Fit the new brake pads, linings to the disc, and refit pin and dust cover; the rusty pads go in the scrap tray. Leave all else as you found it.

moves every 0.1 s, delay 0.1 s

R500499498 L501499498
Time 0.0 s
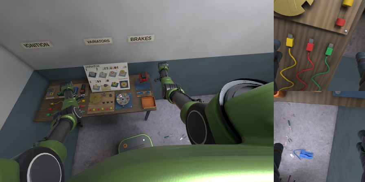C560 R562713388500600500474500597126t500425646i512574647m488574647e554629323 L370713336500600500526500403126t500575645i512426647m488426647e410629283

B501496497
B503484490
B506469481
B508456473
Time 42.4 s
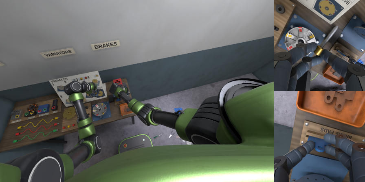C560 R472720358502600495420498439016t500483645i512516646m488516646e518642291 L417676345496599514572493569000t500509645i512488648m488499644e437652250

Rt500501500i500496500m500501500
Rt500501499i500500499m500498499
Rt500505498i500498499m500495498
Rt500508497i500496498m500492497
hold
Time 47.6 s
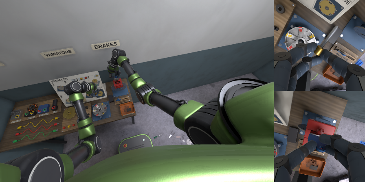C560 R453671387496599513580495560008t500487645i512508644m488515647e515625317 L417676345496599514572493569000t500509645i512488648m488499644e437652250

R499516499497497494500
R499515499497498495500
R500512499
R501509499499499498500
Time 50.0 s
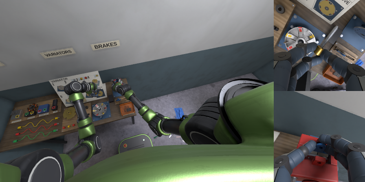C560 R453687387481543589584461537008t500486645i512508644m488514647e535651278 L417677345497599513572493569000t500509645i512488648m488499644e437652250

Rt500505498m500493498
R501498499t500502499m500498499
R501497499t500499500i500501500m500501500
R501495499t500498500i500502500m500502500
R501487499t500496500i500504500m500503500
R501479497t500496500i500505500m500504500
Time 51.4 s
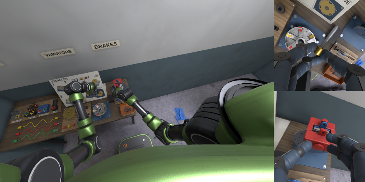C560 R457684366480552583584465542024t500479646i512520646m488520647e543654267 L417676345496599514572493569000t500509645i512488648m488499644e436652250

R494562464490499499500
R494560468491499499500
R495550473492499500500
R497538478494499500500
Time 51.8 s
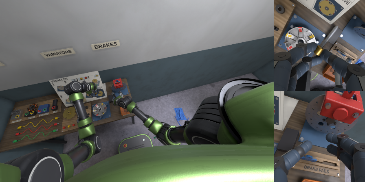C560 R455704354480561577583469546024t500479646i512520646m488520647e546655263 L417677345496599513572493569000t500509645i512488648m488499644e437652250

R498524486496500500500
R500512492
hold
hold
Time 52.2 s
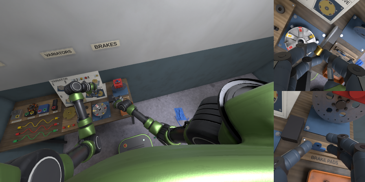C560 R454711350480564574583471547024t500479646i512520646m488520647e546655263 L417676345496599514572493569000t500509645i512488648m488499644e437652250

hold
hold
R499506504
R498512508
R497515510
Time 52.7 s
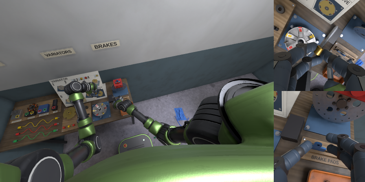C560 R454713351480564574583471548024t500479646i512520646m488520647e546654263 L417676345496599514572493569000t500509645i512488648m488499644e437652250

R498516509
R499514506
R500513502t500504500i500497501m500495500
R500508500t500505500i500491501m500494500
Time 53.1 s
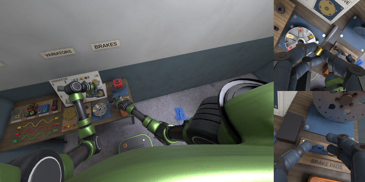C560 R453718353480564574583471548024t500479646i512520646m488520647e543654266 L417677345496599513572493569000t500509645i512488648m488499644e437652250

R501505499t500505500i500495500
Rt500505500i500494500m500494500
Rt500505500i500496499m500495499
Rt500502499i500497499m500497499
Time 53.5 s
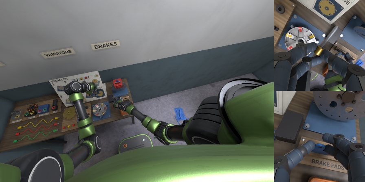C560 R453720354480564574583471548013t500484646i512513647m488515647e542654267 L417676345496599514572493569000t500509645i512488648m488499644e437652250

Rt500505497i500496498m500495497
Rt500507496i500495498m500493497
hold
R501498499t500506498m500492497
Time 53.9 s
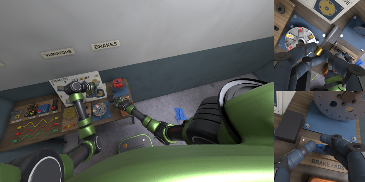C560 R453720353480564574583471548009t500486644i512509645m488515647e542654267 L417677345497599513572493569000t500509645i512488648m488499644e437652250

R501492499
R500484499
R500472500
R501460501
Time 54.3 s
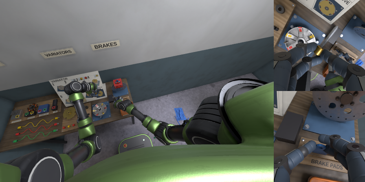C560 R453717353480564574583471548008t500486644i512507645m488515647e543654266 L417677345496599514572493569000t500509645i512488648m488499644e437652250

R503448502
R504438503
R505432504
R505428505
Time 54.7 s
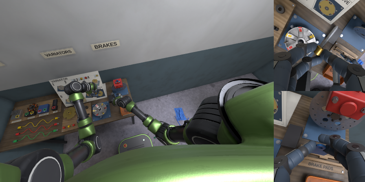C560 R454701354480564574583472548007t500486644i512507645m488515647e545654265 L417676345497599514572493569000t500509645i512488648m488499644e437652250

R506427508
R505430514
R504441529
R501455544
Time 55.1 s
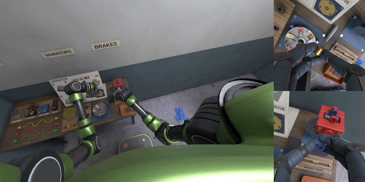C560 R455679358480564574583472548007t500486644i512507645m488515647e544654266 L417677345496599514572493569000t500509645i512488648m488499644e437652250

R499473557
R498488561
R498498555
R498501543
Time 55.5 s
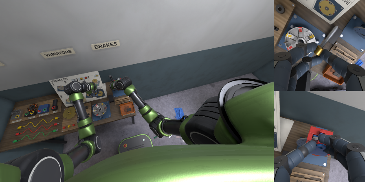C560 R455671375480565574583471548007t500486644i512507645m488515647e536652276 L417677345496599514572493569000t500509645i512488648m488499644e437652250

R499501527
hold
R501499504
hold
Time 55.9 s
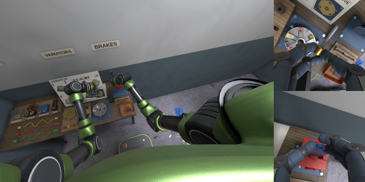C560 R454671384480564574583471548007t500486644i512507645m488515647e532649284 L417677345496599514572493569000t500509645i512488648m488499644e437652250

hold
hold
R501506499500501498500
R500513499500501495500
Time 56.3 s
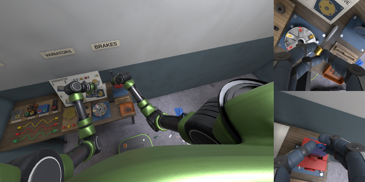C560 R454671384480564574583471548007t500486644i512507645m488515647e532649284 L417677345496599514572493569000t500509645i512488648m488499644e437652250

R500516499500502494500
R500515499
R500512499500501497500
R501510498
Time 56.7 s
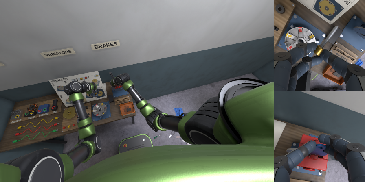C560 R454676384485565574582467546007t500486644i512507645m488515647e531649284 L417676345496599514572493569000t500509645i512488648m488499644e437652250

R502507497
R502506496t500505499m500491497
R502506496
R502508496
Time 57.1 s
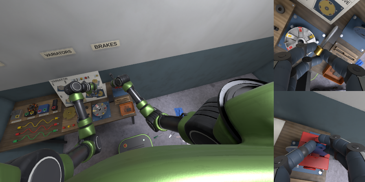C560 R454679383485566574582466546008t500486645i512507645m488515647e531649284 L417677345496599514572493569000t500509645i512488648m488499644e437652250

R502512497
R501515498502500500500
R501516499507500502500
R501516498513500504500
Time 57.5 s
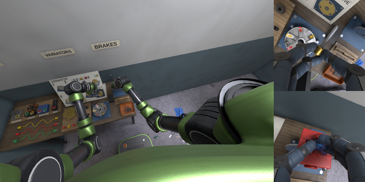C560 R454683383485565575582466546008t500486645i512507645m488514647e532649283 L417677345497599514572493569000t500509645i512488648m488499644e437652250

R502513497519500506500
R502510496522500506500
R502506496518500505500
Rt500506498i500498500m500490497
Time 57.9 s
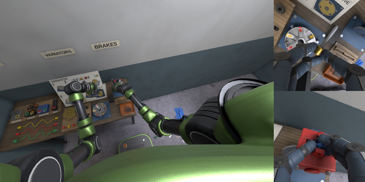C560 R454687383482549586584462539008t500486645i512507645m488514647e535652277 L417676345496599514572493569000t500509645i512488648m488499644e437652250

hold
hold
R501499499501500500500
hold
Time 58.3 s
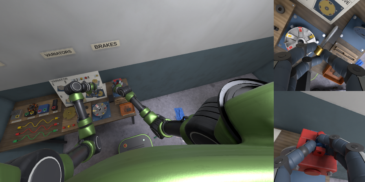C560 R455687383482543588585461536007t500486645i512506645m488514647e537652275 L417677345497599513572493569000t500509645i512488648m488499644e437652250

hold
R501498499t500504498m500493497
Rt500501500i500500499m500497499
R501497499t500499500i500501500m500501500
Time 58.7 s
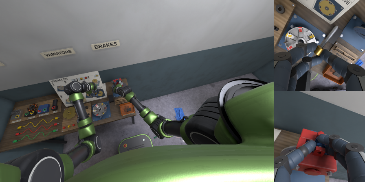C560 R455687383482543589585461536007t500486645i512506645m488514647e537652275 L417676345496599514572493569000t500509645i512488648m488499644e437652250

R501496499t500498500i500503500m500502500 L503500500
R501488499t500497500i500504501m500504500 L512501503
R503481499500499501500t500496500i500505501m500504500 L524504507499499500500
R512477496499496503500t500494500i500511501m500505500 L540507512
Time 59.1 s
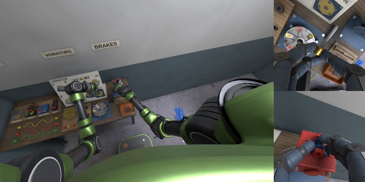C560 R455685383482542589585461536013t500483645i512509645m488517647e537652275 L419677346497599513572493569000t500509645i512488648m488499644e437652250

R525480491499492507500t500496500i500510501 L554510517499498500500
R543487486497486512500i500508501 L564512520499498500500
R558494481497481516500 L569513522499498499500
R567498478497478520500i500502500m500500499 L566513522500498499500
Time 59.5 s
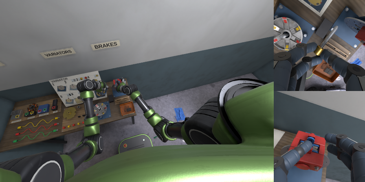C560 R463680380470543585583469545024t500478645i512518646m488521647e543654271 L435680351496599512571495570000t500509645i512488648m488499644e440652251

R570499477497477522500i500502500 L559512522500498499500
R567498477497477522500 L549512523
R563498478498478521500 L540512524
R552499482499482517500 L532511524
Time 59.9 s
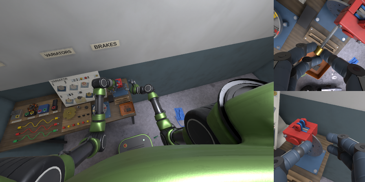C560 R483681373441537572574489566025t500478645i512520646m488521646e550655261 L452685359496599511570495572000t500509645i512488648m488499644e443651256

R540499486499486513500 L525509523
R525499491499491508500 L517506516
hold
hold
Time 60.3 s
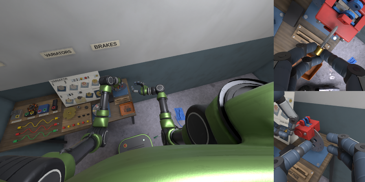C560 R495680368427528562564499576025t500478645i512521647m488521646e551655261 L460688365497599511569495572000t500509645i512488648m488499644e446649261

hold
hold
hold
hold
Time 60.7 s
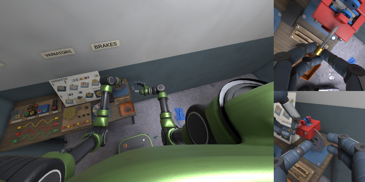C560 R496680368426528561564500577025t500478645i512521647m488521646e551655262 L461688366497599511569494572000t500509645i512488648m488499644e446649262

hold
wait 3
L500499500501499500500
R499500499 L499499502503497501500
L499499504504497501500
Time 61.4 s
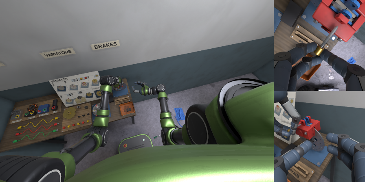C560 R496680368426528561564500577025t500478645i512521647m488521646e551655262 L461688366497599511569494572000t500509645i512488648m488499644e446649262

L498499505
L498499506502499500500
L498499506
L498499506
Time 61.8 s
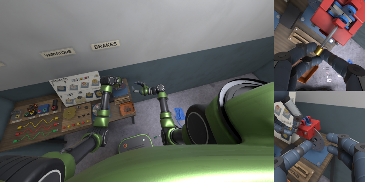C560 R495680368426528561564500577025t500478645i512521647m488521646e551655262 L460688368496599514567492573000t500509645i512488648m488499644e446649262

L498499506
L497499506
L497499506
L498499506
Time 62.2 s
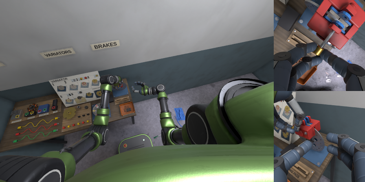C560 R495680368426528561564500577025t500478645i512521647m488521646e551655262 L460688370496599514567492574000t500509645i512488648m488499644e446649264

L498499506
L498499506
L498500506
L498499506
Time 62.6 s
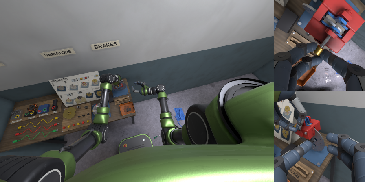C560 R495680368426528561564500577025t500478645i512521647m488521646e551655262 L459688373496599514567492574000t500509645i512488648m488499644e446648266

L498499506
L498499506
L498499506
L498499506
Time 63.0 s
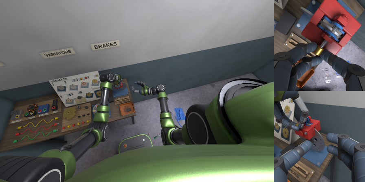C560 R495680368426528561564500577025t500478645i512521647m488521646e551655262 L458688375496599514567492574000t500509645i512488648m488499644e446647268

L498499506
L497499506
L497499506
L498499505
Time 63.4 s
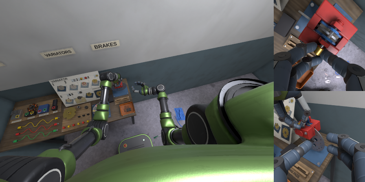C560 R495680368426528561564500577025t500478645i512521647m488521646e551655262 L458688377496599515567492574000t500509645i512488648m488499644e446646270

L499499503
hold
hold
Lt500492497i500518492
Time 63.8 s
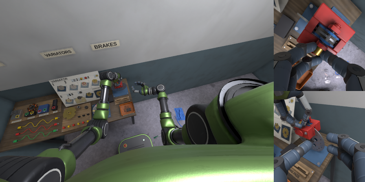C560 R495680368426528561564500577025t500478645i512521647m488521646e551655262 L457688378496599514567492574000t500509645i512488648m488499644e445645271

R500499499
hold
Lt500496499i500509497m500501500
Lt500501500i500501500m500501500
L500498500t500502500i500499500m500498500
L499497500t500503500i500498500m500497500
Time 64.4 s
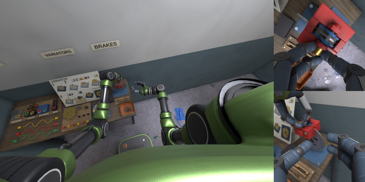C560 R495680368426528561564500577025t500478645i512521647m488521646e551655262 L457688379496599515567492574000t500510646i512487648m488499644e445645272

L499492499t500504500i500497499m500495500
L499483499t500508500i500493499m500489501
L494478495500501500500t500508500i500494499m500488502
L484477488500504501500t500514500i500488499m500481502
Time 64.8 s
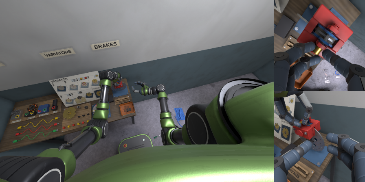C560 R495680368426528561564500577025t500478645i512521647m488521646e551655262 L457686379496599515567492573008t500515646i512483648m488494644e445645272

L471484478500508502500t500519500i500483499m500476502
L458492469500511502500t500519500i500483499m500477501
L450503464500514502500
L447514463500517503500i500494500m500491500
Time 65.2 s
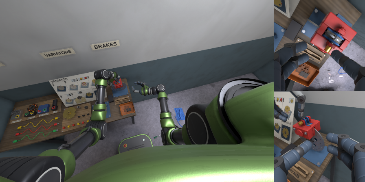C560 R495680368426528561564500577025t500478645i512521647m488521646e551655261 L450680374495599515572493569046t500533646i512468647m488471647e443646269

L453530467500519503500t500502500
L464545474499519503500
L477557483499519503500
L488564490499518503500
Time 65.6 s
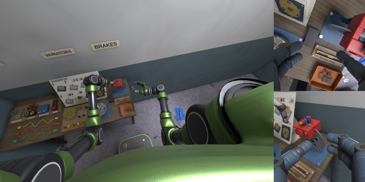C560 R496680368426528561564500577025t500478645i512521647m488521646e551655262 L435688364495599516584495554060t500539646i512462647m488462647e439649262

L495567495500517503500
L498567497500515503500
L499560498500513503500
L500549498500511502500
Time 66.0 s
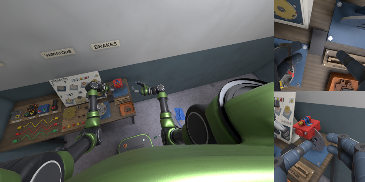C560 R496680368426528561564500577025t500478645i512521647m488521646e551655262 L432708361495599516593498537060t500539646i512462647m488462647e437649262

L500534498500508501500
L500519498
hold
hold
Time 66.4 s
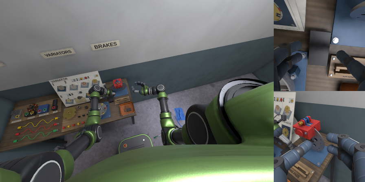C560 R496680368426528561564500577025t500478645i512521647m488521646e551655262 L432722361495599516596500527060t500539646i512462647m488462647e436648265

hold
hold
L501507498t500497500i500502500m500502500
L501513497t500491498i500506499m500506499
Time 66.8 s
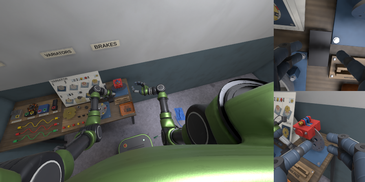C560 R496680368426528561564500577025t500478645i512521647m488521646e551655262 L432722361495599516596500527060t500539646i512462647m488462647e436648265

L501517496500499500500t500496500i500503500m500503500
L501517496t500490498i500508499m500508499
L500515498t500503501i500499501m500499501
L500513498t500497500i500503500m500503500
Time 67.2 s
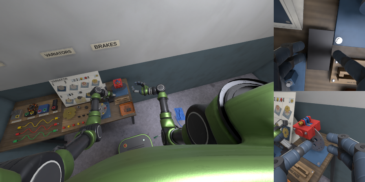C560 R496680368426528561564500577025t500478645i512521647m488521646e551655262 L432728360495599516596500528046t500531645i512468646m488468646e436648265

L500509499t500497501i500504501m500504501
Li500505500m500505500
Lt500495500i500505500m500505500
L500501499t500499500i500501500m500501500
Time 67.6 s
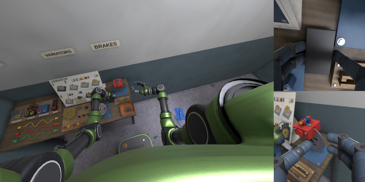C560 R496680368426528561564500577025t500478645i512521647m488521646e551655262 L432730360495599516596500528041t500529646i512471647m488470647e436647267

Lt500486496i500511497m500511497
Lt500473489i500521493m500521493
Lt500464482i500530489m500529489
L501500499501500500500t500466483m500529490
Lt500467484
hold
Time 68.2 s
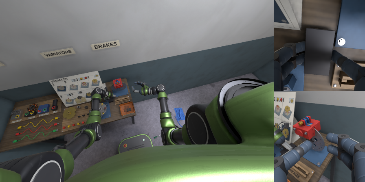C560 R496680368426528561564500577025t500478645i512521647m488521646e551655262 L432731360495599516596500528037t500526644i512471646m488471646e436647267

L500498499i500530489m500530490
L500491499
L500481499
L500468499
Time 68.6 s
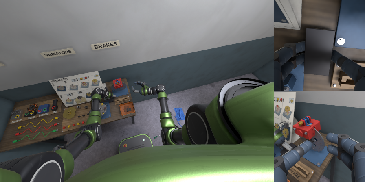C560 R496680368426528561564500577025t500478645i512521647m488521646e551655262 L432730360495598517596500528037t500525644i512471646m488471646e436647266

L500456499
L500444498
L500434499
L500428499
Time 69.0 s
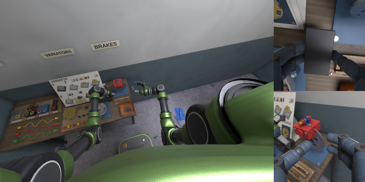C560 R496680368426528561564500577025t500478645i512521647m488521646e551655262 L432718360495598517596500528037t500525644i512471646m488471646e437649262

L501425499
L502425500
L504427503
L513437513
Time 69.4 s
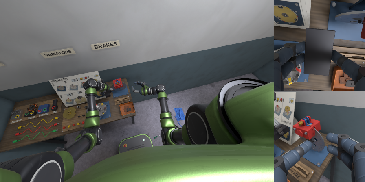C560 R496680368426528561564500577025t500478645i512521647m488521646e551655262 L432695360495598517596500528037t500525644i512471646m488471646e437649262

L522451524499501500500
L532470536
L537486542
L540497545
